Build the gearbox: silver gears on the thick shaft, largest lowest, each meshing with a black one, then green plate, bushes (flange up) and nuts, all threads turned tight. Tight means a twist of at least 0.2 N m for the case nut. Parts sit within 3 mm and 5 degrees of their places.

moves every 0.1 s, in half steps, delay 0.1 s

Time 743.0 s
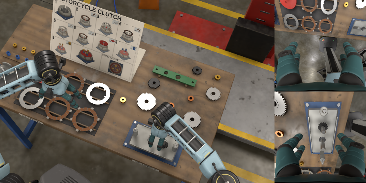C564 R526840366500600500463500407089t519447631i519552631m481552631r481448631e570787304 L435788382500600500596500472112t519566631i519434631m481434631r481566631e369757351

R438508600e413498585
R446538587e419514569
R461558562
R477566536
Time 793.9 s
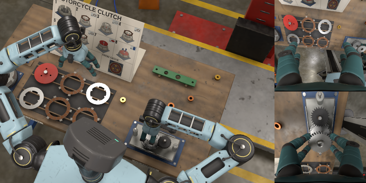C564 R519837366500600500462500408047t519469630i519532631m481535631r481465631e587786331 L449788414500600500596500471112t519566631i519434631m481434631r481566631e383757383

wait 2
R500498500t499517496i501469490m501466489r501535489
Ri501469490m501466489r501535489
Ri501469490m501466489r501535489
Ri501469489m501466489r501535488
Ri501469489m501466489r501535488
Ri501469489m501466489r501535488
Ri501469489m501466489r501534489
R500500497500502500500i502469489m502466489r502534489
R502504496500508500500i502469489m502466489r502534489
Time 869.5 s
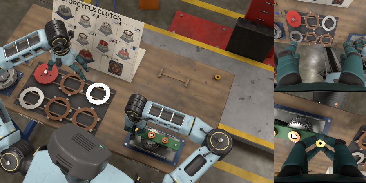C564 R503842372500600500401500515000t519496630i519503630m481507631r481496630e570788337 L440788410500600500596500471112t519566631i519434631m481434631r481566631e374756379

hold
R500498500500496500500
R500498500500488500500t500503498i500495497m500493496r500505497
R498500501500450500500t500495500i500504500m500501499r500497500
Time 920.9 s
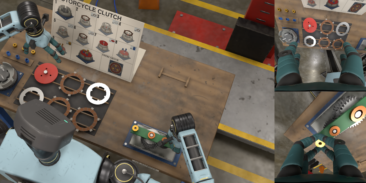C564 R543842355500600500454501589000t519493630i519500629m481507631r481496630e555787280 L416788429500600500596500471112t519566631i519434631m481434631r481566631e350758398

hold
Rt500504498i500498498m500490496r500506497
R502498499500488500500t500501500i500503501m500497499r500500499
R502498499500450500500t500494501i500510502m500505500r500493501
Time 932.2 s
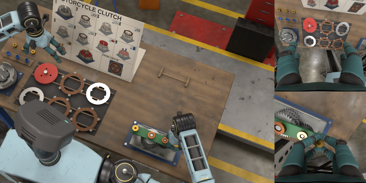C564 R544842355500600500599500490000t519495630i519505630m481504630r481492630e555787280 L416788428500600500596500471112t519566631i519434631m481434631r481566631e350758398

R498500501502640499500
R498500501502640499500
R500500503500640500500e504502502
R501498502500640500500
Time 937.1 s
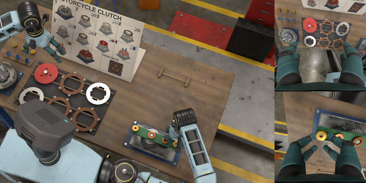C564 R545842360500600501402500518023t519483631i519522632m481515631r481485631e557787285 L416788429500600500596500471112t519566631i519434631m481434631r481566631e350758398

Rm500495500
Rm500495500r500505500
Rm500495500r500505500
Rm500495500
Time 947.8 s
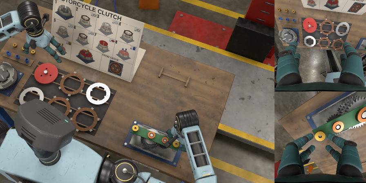C564 R547842359500600500434501575034t519475631i519526631m481523631r481477631e556787283 L416788429500600500596500471112t519566631i519434631m481434631r481566631e350758398

hold
Ri500499500
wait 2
R498480497
R500458497t500494500i500506500m500507500r500493500
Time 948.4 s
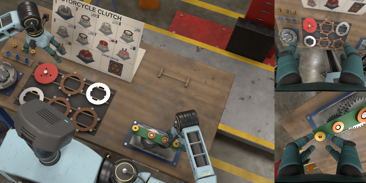C564 R547842359500600500434501575031t519476631i519523631m481523631r481477631e556787283 L416788429500600500596500471112t519566631i519434631m481434631r481566631e350758398

R512432489t500484500i500517500m500517500r500483500
R529420479501500502500
R552422463t500489500r500488500e487506472 Le501498502
R573430450e483510466
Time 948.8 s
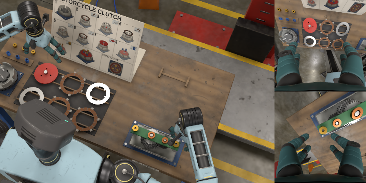C564 R550831357500600500434500575058t519463631i519537631m481537631r481464631e556787282 L416788429500600500596500471112t519566631i519434631m481434631r481566631e350758398

R582440443i500502500
R582448443
R569456453
R552466463e491492487
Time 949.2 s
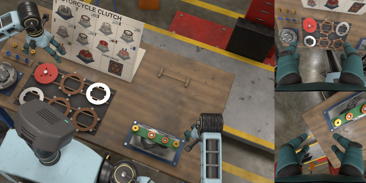C564 R564821348499600501434499575063t519460631i519540631m481540631r481460631e553788276 L416788428500600500596500471112t519566631i519434631m481434631r481566631e350758398

R531480478e495490496
Re498490497
hold
hold
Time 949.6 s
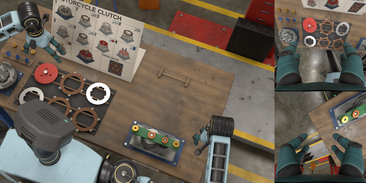C564 R569818344499600500434499575064t519460631i519540631m481540631r481460631e551787274 L416788429500600500596500471112t519566631i519434631m481434631r481566631e350758398

hold
hold
hold
hold
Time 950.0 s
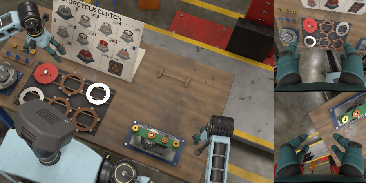C564 R569818344500600500434500575064t519460631i519540631m481540631r481460631e551787274 L416788429500600500596500471112t519566631i519434631m481434631r481566631e350758398

hold
hold
hold
hold
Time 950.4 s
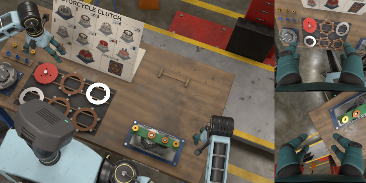C564 R569818344500600500434500575064t519460631i519540631m481540631r481460631e551787274 L416788429500600500596500471112t519566631i519434631m481434631r481566631e350758398

done
